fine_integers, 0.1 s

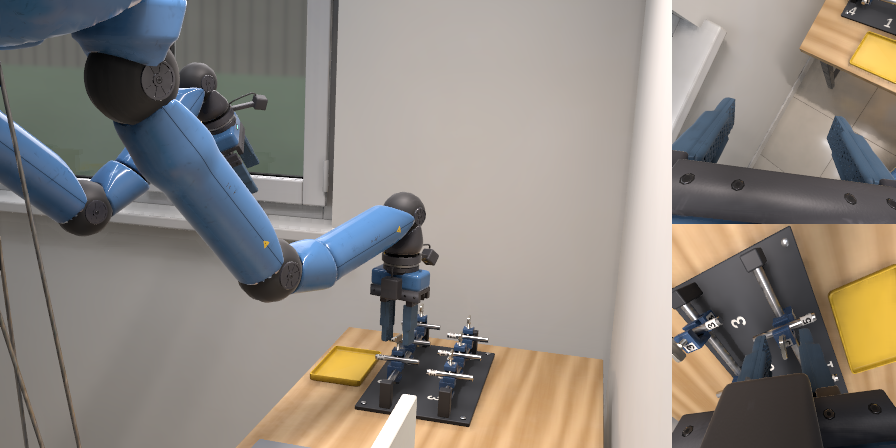R 609 -356 112, 0 0 -100, 4 100 0, 31. L 688 20 359, 54 -18 -82, -77 -49 -41, 94. Camera -727 -935 610, 86 46 -20, 48 -88 3
60915,-35568,11202,-574,-31393,28,3122,68765,1991,35907,-24445,15028,-8779,9400

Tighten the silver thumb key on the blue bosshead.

60940,-35581,11260,-27,-31395,27,3121,68776,1949,35907,-24444,15031,-8778,9400
